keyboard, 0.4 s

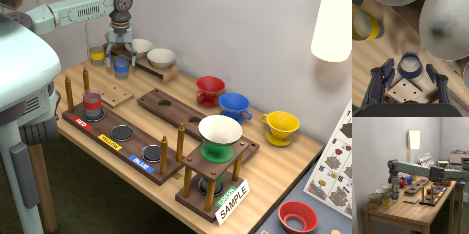R -157 836 1365, 0 100 0, 100 0 6, 76. Base. Camera 906, 4 62 78, 100 -6 0

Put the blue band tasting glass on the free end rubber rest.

> f1 x25
